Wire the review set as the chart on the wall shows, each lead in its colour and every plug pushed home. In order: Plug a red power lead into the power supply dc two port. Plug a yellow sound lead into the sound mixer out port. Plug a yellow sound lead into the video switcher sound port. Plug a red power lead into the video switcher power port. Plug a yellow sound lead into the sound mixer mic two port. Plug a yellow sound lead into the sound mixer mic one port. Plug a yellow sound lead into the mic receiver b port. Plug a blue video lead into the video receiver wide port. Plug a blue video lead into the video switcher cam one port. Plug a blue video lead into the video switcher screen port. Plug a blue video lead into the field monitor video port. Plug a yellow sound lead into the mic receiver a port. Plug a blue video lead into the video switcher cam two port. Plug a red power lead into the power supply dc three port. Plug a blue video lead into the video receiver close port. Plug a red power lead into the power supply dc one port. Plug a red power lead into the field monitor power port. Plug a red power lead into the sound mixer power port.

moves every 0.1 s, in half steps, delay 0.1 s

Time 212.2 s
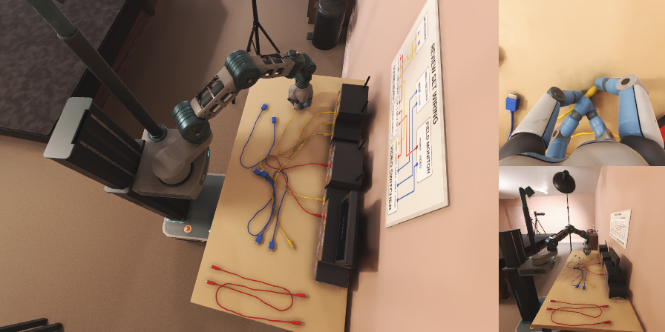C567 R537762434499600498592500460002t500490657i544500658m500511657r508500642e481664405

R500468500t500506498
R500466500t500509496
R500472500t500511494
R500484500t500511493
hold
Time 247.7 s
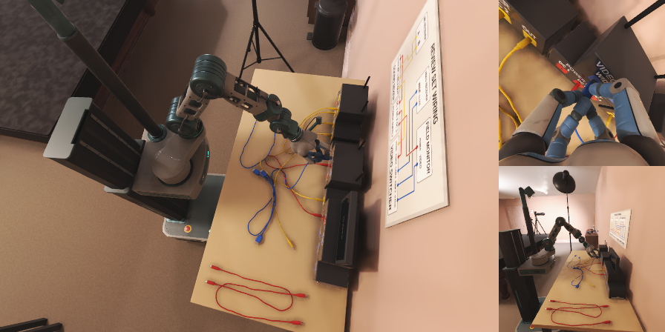C567 R551741357560577480477493403001t500490659i531500658m500510658r508500642e460642378

R501498496509498496500
R497498495516496496500t500502499i500500501m500494497
R493498496522496496500t500503498i501500501m500492496
R492498498520496495500
R492498498516496496500t500505497
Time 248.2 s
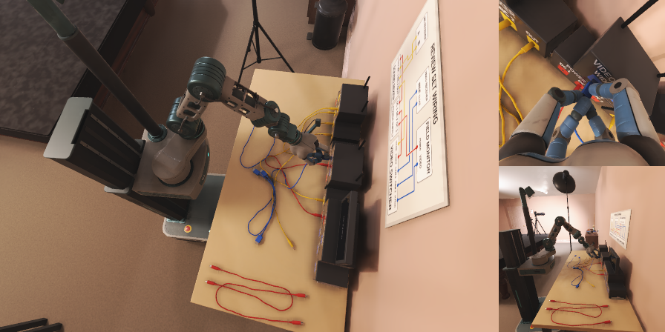C567 R550741357563577491479505402002t500489658i530500658m500510657r508500642e459640373

Rt500507496
Rt500508496
hold
hold
R502500499
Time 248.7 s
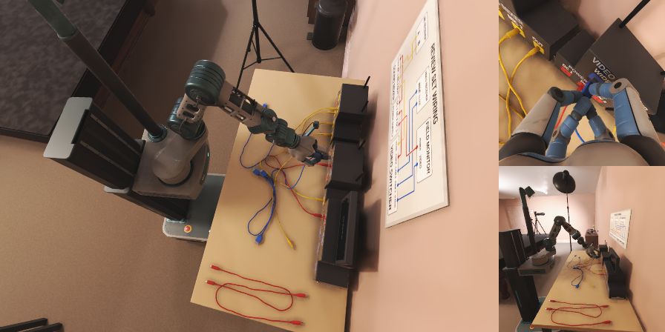C567 R550741357564577495481510402001t500490658i530500658m500510657r508500642e458640371

R504500499502502501500
R506500500
R506500500
R507500498
R507500498
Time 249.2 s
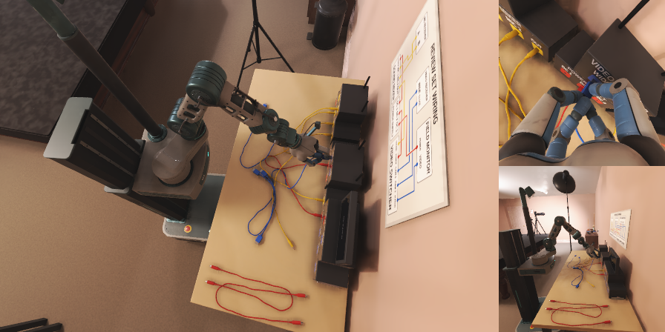C567 R551741357564577496480511403001t500490658i530500658m500510657r508500642e459640371

Rt500501500m500495497
Rt500502500m500493497
Rm500492496
Rt500505498i500500499
Rt500506497m500488493
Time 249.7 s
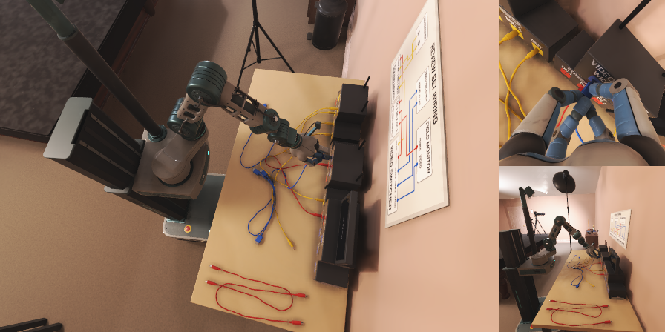C567 R551741357563577496480511403002t500489659i530500658m500510657r508500642e460641371

R503500497499502496500t500507496m500487492
R503500497498502491500t500508495m500485491
R502498499496502484500t500509495i500500501
R501498498497502482500t500510494
R502498499496502484500t500511494
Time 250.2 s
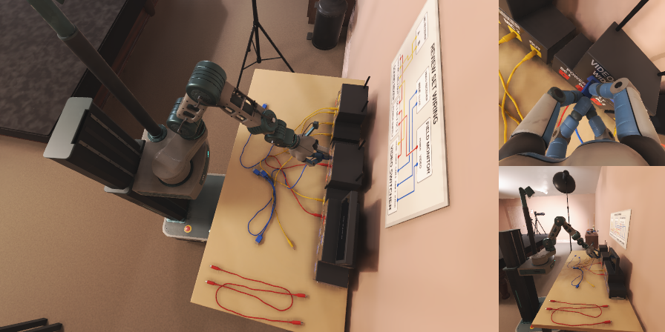C567 R551741357570571494480511403001t500490658i530500657m500509657r508500642e459641372

R503500497497502489500
hold
hold
hold
R507498498
R511498497
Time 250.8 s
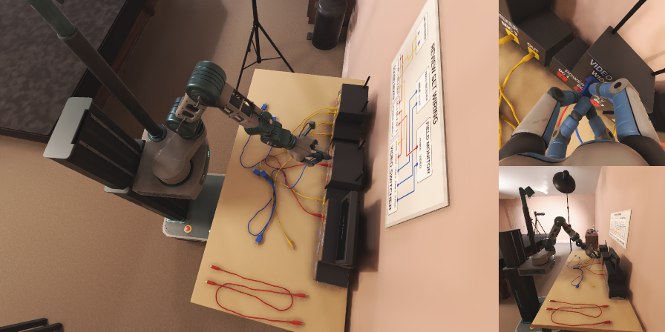C567 R551741357573568493480511403000t500490657i530500658m500509657r508500642e459641372

R516498496
R519496493
R523494492t500501500m500493496
R526492491m500490493
R528490489t500502500m500487492
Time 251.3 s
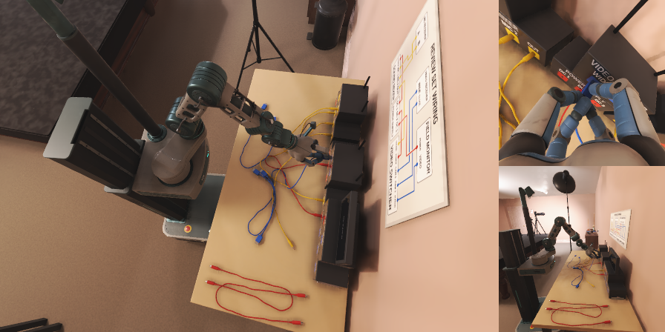C567 R551742357572569493480511403001t500490657i530500658m500510657r508500642e460642372

R531492488m500486491
Rt500503500m500486492
R532492489
R532490489t500501500m500494498
R534488489t500500499i500500499m500490496
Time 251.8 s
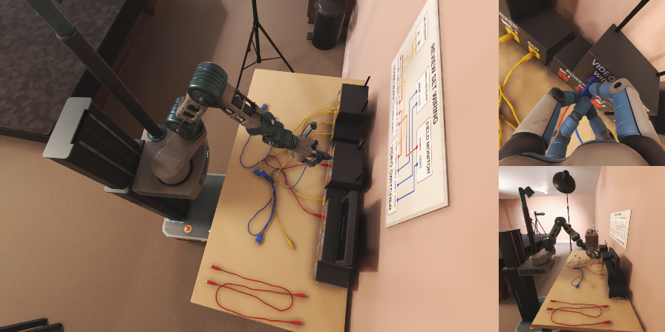C567 R552743357572569493480511403001t500490658i531500658m500510656r508500642e461642371

hold
R504502499500500500500m500488494
R504502499t500501500i499500500m500487494
Rt500503499m500486492
R506500500
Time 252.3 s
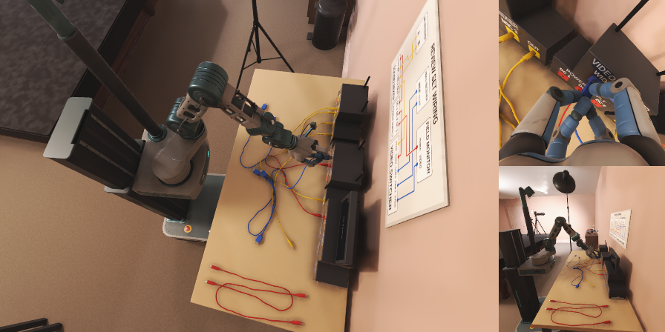C567 R552743357571570493480511403002t500488658i531500657m500509657r508500642e461642371

Rt500504499i499500501m500493495
Rt500506498m500492494
R506500500t500507498i497500501m500493496
R502500501t500508497
R498498499501500504500t500508497i496500500
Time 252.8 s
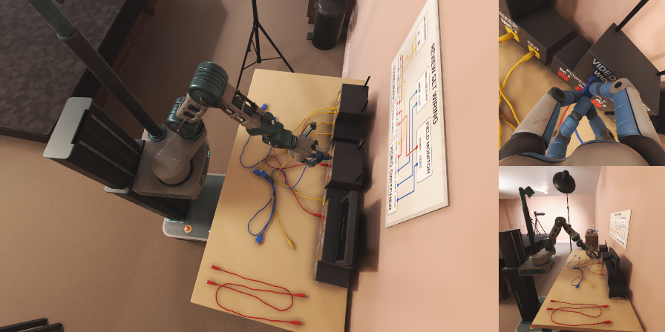C567 R551743357572569493480511403002t500490658i531500658m500511657r508500642e460642372

R494496500502498509500t500508496i496500499m500492496
R492492500502498513500t500508495i496500498
R492490498502500515500t500505496i500500499m500492496
R496492499502500513500
R498498499
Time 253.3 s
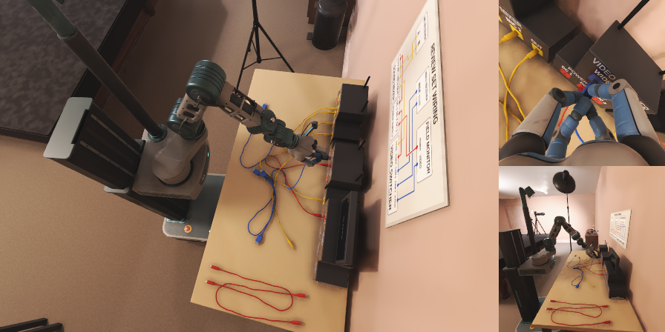C567 R550741357565576495479511403002t500490658i528500657m500511657r508500642e459640372

hold
hold
R501500498
R501498498
R505496497498498501500
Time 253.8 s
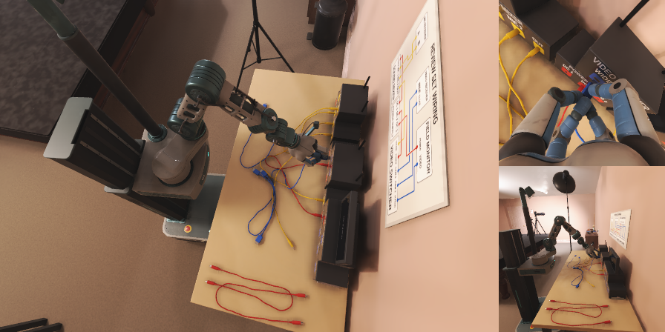C567 R550741357564577495479511403002t500490657i529500657m500511657r508500642e459640371

R507496496497496503500
R507498496
R504500499
R504500501
hold
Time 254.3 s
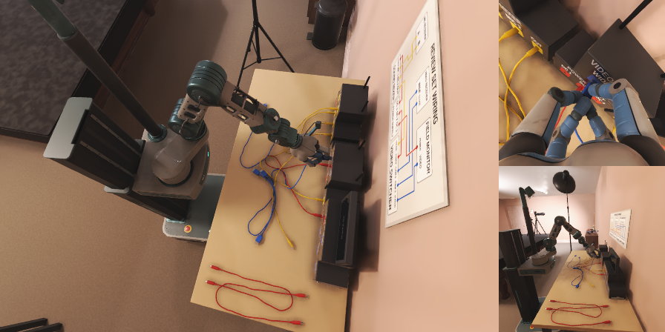C567 R551741357563578495481509402002t500490657i529500657m500511657r508500642e460640371

R502502499
hold
R505502497
hold
Rt500501500i502500500
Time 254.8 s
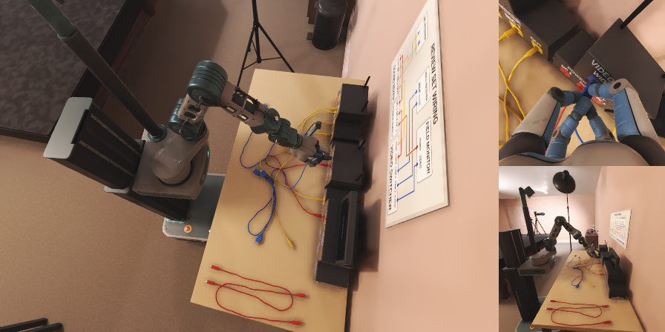C567 R551741356563578495481510402002t500490657i529500657m500511657r508500642e460640371

hold
hold
Rt500503499
R502500499501500498500t500504499
R502498499500500494500t500505498
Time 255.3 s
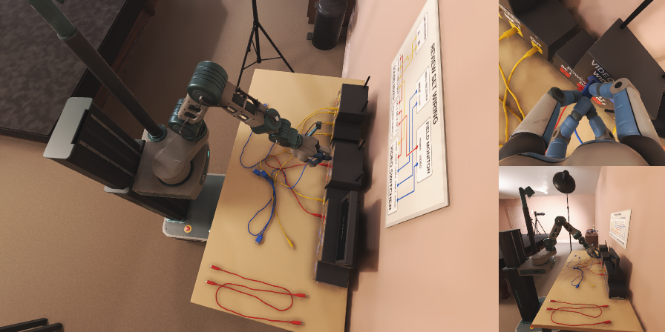C567 R551741357563578496481510402002t500489658i530500657m500510657r508500642e460640371

R502498499497502489500t500506497
R501498498496502484500t500507496
R500500500497502482500
R501500498498502485500t500507495
R502500499497502489500
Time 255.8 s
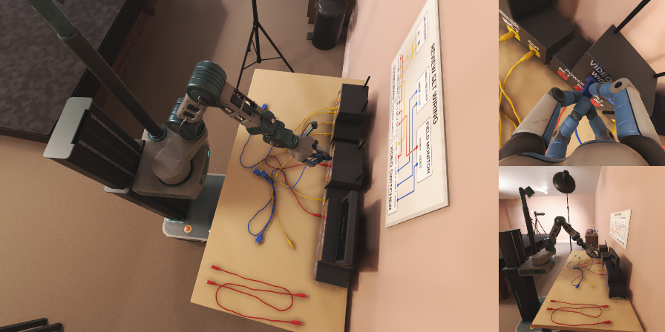C567 R551741356572569493481510402001t500490657i531500657m500510657r508500642e459641371

hold
hold
hold
R507498498
R511500497
R516500496t500500501
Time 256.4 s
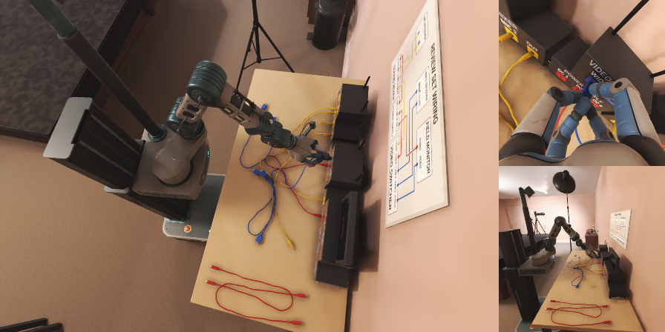C567 R551741356573568492481509402001t500490657i531500657m500510657r508500642e460641372

R518498495t500501501
R523496494501500498500t500502501
R523496492
R524494490t500504499
R519498491t500504498
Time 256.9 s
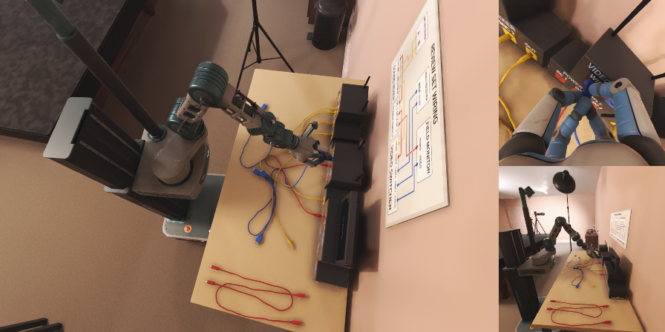C567 R553741356573568493481510402001t500490659i531500657m500510657r508500642e461642371

R521500492
R523502494
R523500494t500501499
R524498495t500501498
Rt500502498
Rt500503498
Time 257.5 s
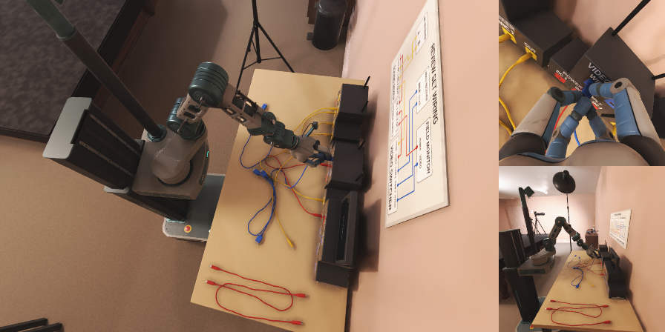C567 R553741356572569492481510402001t500489657i531500657m500509656r508500642e461642371

Rt500505498
Rt500506498
hold
R515498498
R504498499
R500498500
Rt500501500
hold
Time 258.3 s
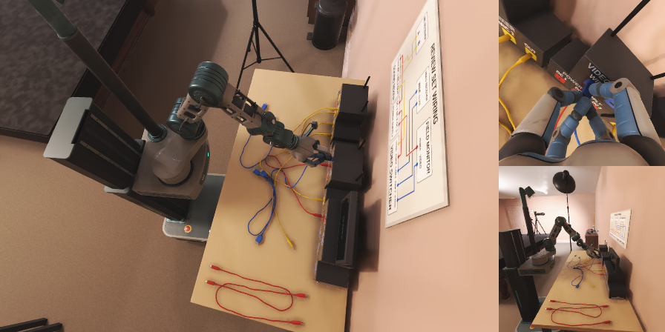C567 R553741356573568492481510402002t500489658i531500657m500510657r508500642e460641371

Rt500503499
Rt500497499m500504499
R502500501t500491499m500507500
Rt500491498
Rt500491498m500507500
Rt500492500m500507499
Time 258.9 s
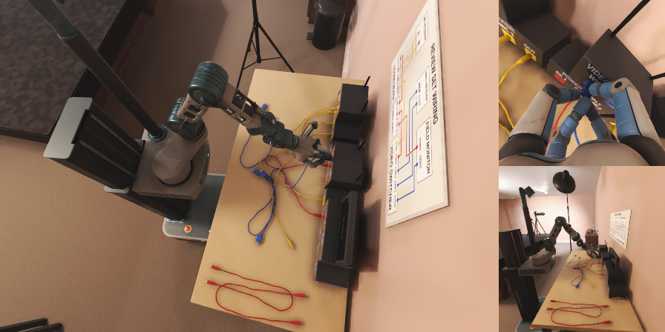C567 R553741356573568492481510402016t500481656i531500657m500516657r507500643e460642371

Rt500497501m500506500
Rm500504501
Rt500502501
Rm500500501
hold
R501500498
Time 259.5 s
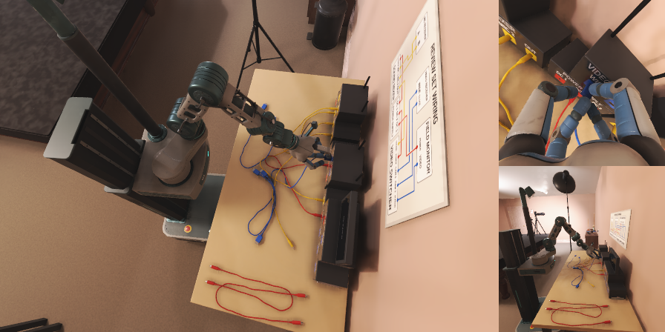C567 R553741356573568492481510402026t500478657i531500657m500522657r507500643e460642371

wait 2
R496498499
R491496502
R482488503
R472482504502500501500
R458478494507506504500
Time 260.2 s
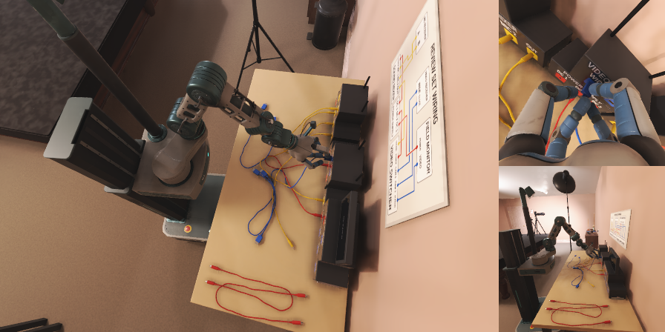C567 R551739357573568492481510402025t500478657i531500657m500522657r507500643e457640372

R448478479515514506500
R440486455528524512500
R434496435537534517500
R431508415545546524500
R430516403548554527500
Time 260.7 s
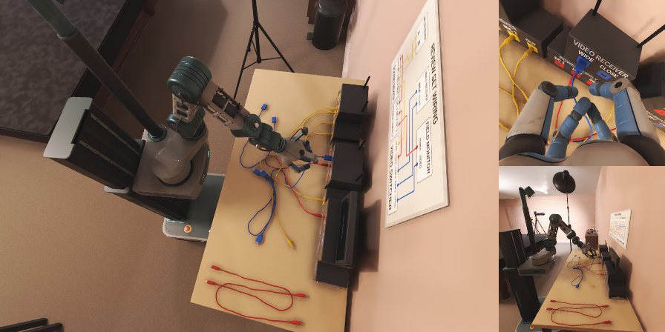C567 R535736347565576494460527413025t500478657i531500657m500522657r507500643e447634368

R433522395548560529500
R431522392546562528500
R431520394542564529500
R431518394539566530500
R431518394534568533500
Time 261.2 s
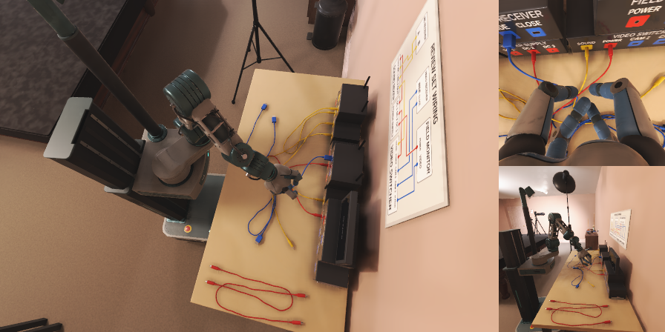C567 R516742320542591499415538463025t500478657i531500657m500522657r507500643e450634354

R429518394530570534500e523518436
R430520396526570533500
R431520401522570531500
R441522408514562529500
R451522423509552526500
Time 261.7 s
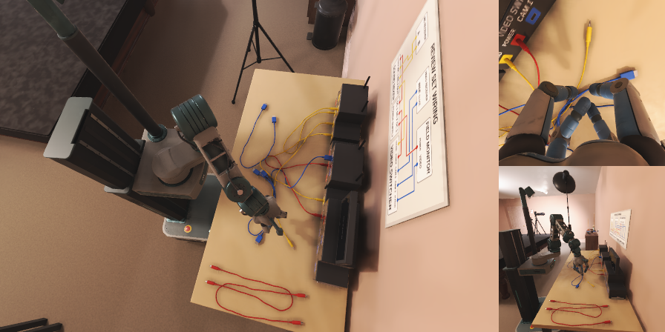C567 R497747293515599505405513529025t500478657i531500657m500522657r507500643e456639335

R465518448505536518500
R478512467502524513500
R490506485500512506500
hold
R498500499
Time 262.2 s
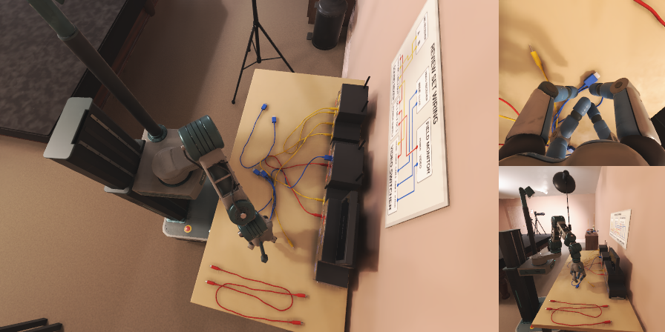C567 R490750283504600506415500553025t500478657i531500657m500522657r507500643e459641328

hold
R500500500t500507500i510500500m500494500
hold
Rt500505500i510500500
Ri510500500
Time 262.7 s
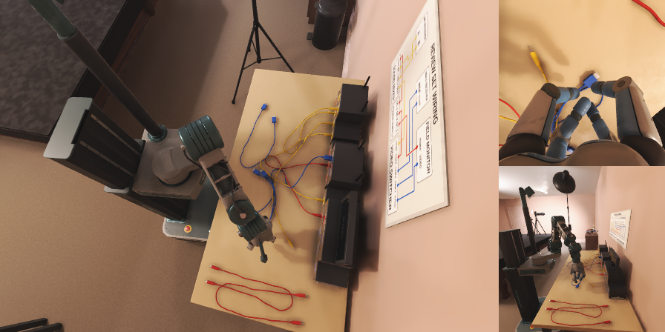C567 R490750283504600506415501552015t500484658i539500657m500517657r507500643e459641328

hold
hold
hold
hold
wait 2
R499514502502504501500
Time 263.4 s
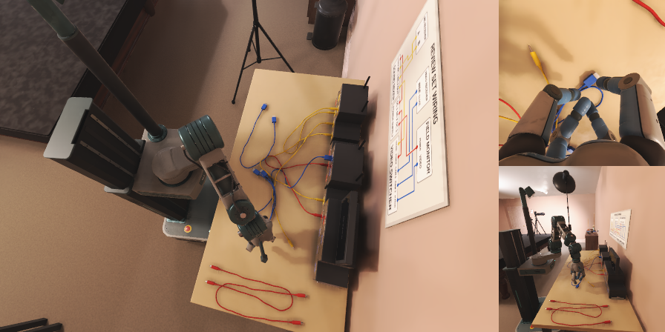C567 R490750283504600506415501552013t500484658i547500657m500516657r507500643e459641328

R500530506502506501500
R500538506500506500500
R501536504500504500500
R499528502
R500520500500502500500
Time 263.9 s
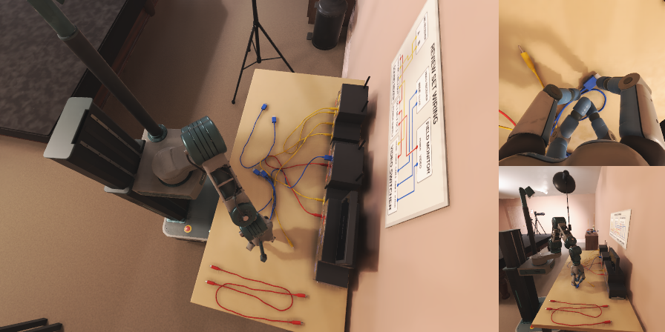C567 R490758285504600507417500556013t500484658i547500657m500516657r507500643e461644325

R500514500
R498510499
R497508497
R497506495
R499506498i501500501
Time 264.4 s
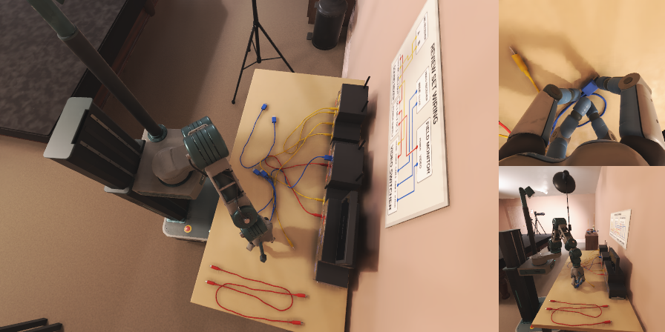C567 R490761284504600507417500556013t500484658i547500657m500516657r507500643e461645324

R500504500
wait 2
Ri499500500
hold
Rt500505500m500496500
Ri498500499
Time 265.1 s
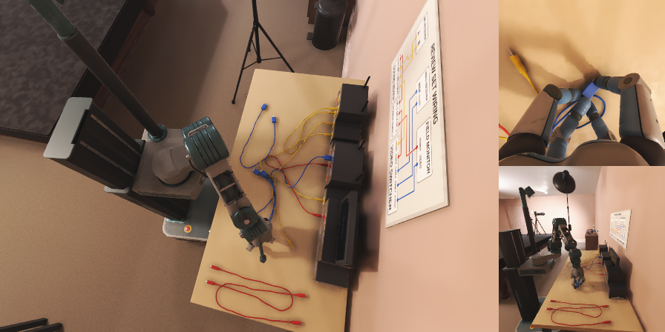C567 R490761284504600506417500556011t500485658i548500658m500515657r507500643e461645323

Rt500505500i497500499m500496500
Rt500506499m500495498
Rt500506499m500494498
Rt500507498m500494497r500500501
hold
Rt500506496m500492496
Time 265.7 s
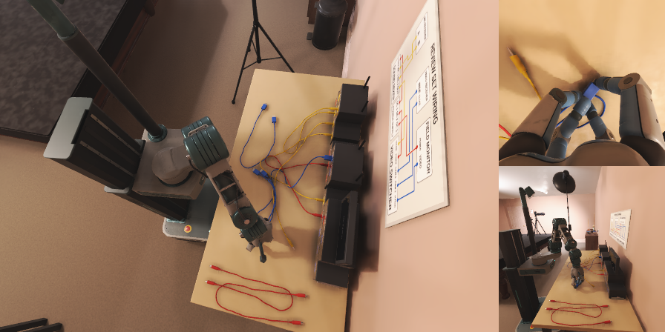C567 R490761284504600506417500556002t500491659i547500657m500511657r508500643e461645323

Rt500504496i499500500
hold
hold
Rt500501500i501500500m500493497
hold
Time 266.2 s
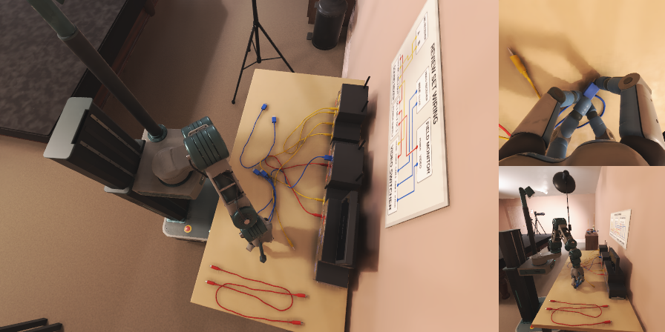C567 R490761284504600506417500556002t500490658i547500657m500510657r508500643e461645323

R500498500t500502500i501500501m500492496
R500494500t500503499i500500501
R500484500t500505498
R500470500m500492496
R500464500
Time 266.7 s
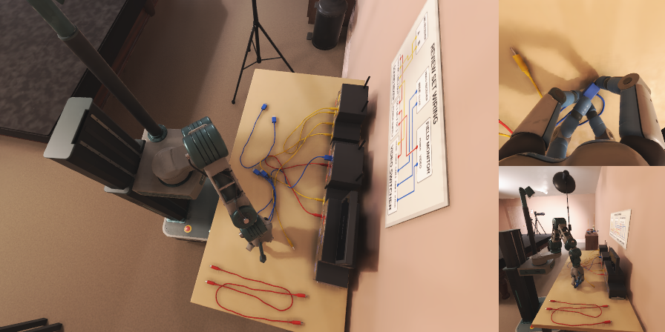C567 R490758284504600506417500556001t500490658i548500658m500510657r508500643e460644325

R500470500
R500480500
hold
hold
hold
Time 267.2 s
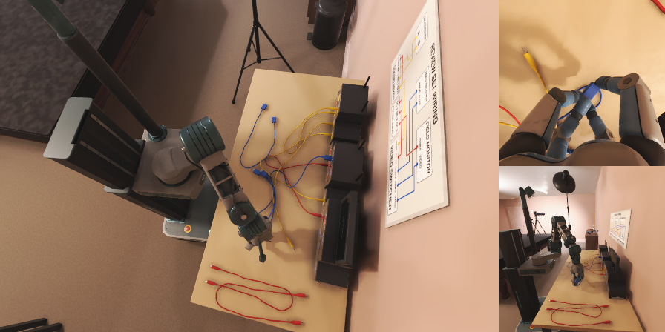C567 R490754284504600507417500556001t500490658i548500658m500510657r508500643e459642327

Rt500501499i495500501
Rt500502498
Rt500502497i494500500
Rt500503497i492500499
Rt500505497m500492496
Rt500506498
